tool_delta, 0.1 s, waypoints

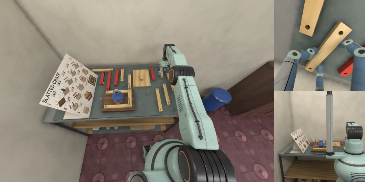R 254 708 702, 3 100 9, -100 3 4, 60, tips 0 -11 145, 46 28 147, -42 26 147. Base. Camera 737, 0 84 54, 100 0 0

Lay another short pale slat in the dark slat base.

R500501477500500500485t500505497i500497500m500495500 B500501500
